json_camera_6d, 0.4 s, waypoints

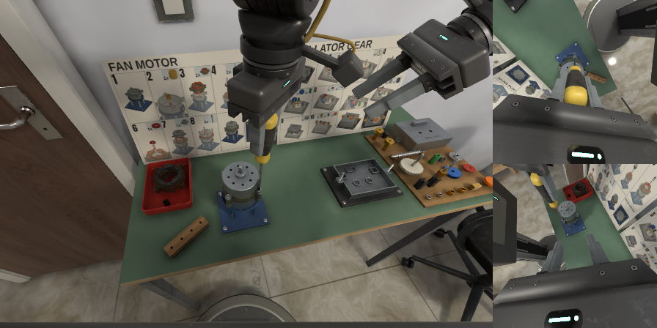R 199 -105 341, -70 45 54, 0 -77 64, 46. L 27 -38 336, 0 64 77, -57 63 -53, 29. Base. Head 0 50. Camera 510, 0 -64 -77
{"right": {"position": [0.199, -0.105, 0.341], "rotation": [-0.709, -0.451, -0.542, -0.001, -0.768, 0.640], "gripper": 0.046}, "left": {"position": [0.027, -0.038, 0.336], "rotation": [0.819, 0.441, -0.368, -0.574, 0.626, -0.528], "gripper": 0.029}, "base": [0.000, 0.000, 0.000], "head": [-0.001, 0.873]}

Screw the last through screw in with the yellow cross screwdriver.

{"right": {"position": [0.199, -0.106, 0.342], "rotation": [-0.710, -0.451, -0.541, 0.000, -0.768, 0.641], "gripper": 0.046}, "left": {"position": [0.027, -0.041, 0.333], "rotation": [0.936, 0.265, -0.230, -0.351, 0.716, -0.603], "gripper": 0.000}, "base": [0.000, 0.000, 0.000], "head": [-0.001, 0.873]}
